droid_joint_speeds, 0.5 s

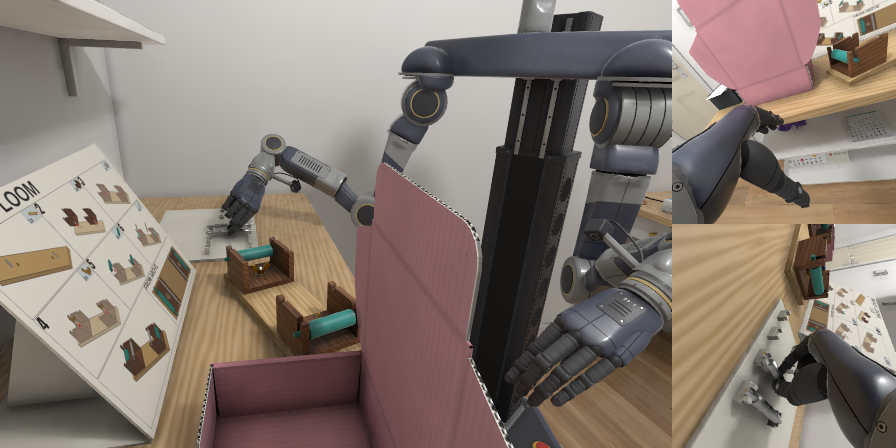R joints 51 25 4 89 47 -95 -114, 459 -475 30, 53 -31 -79, 51 86 0, 0, tips 15 36 124, 16 59 125, 6 44 70, -10 40 62, -21 39 56. L joints 35 7 -1 113 45 -88 -31, 442 257 48, 18 -31 -93, -95 20 -25, 96, tips 15 12 123, 21 -106 124, 4 -106 125, -13 -107 122, -28 -104 102. Torso joints 520. Base. Camera 926 368 391, -66 -67 -34, -72 69 3

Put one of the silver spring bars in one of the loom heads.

[-0.02, 0.04, -0.01, 0.08, 0.00, -0.07, 0.09, 1.00, 0.000, 0.000, 0.000, 0.000, 0.000, 0.000, 0.000, 0.001, -0.010, 0.000, 0.002, -0.006, -0.002, 0.002, -0.007, 0.00, 0.00, 0.00, 0.00, 0.00, 0.00, 0.00, 0.00, 0.000, 0.000, 0.000, 0.000, 0.000, 0.000, 0.000, 0.000, 0.000, 0.000, 0.000, 0.000, 0.000, 0.000, 0.000, 0.000, 0.000, 0.000, 0.000]
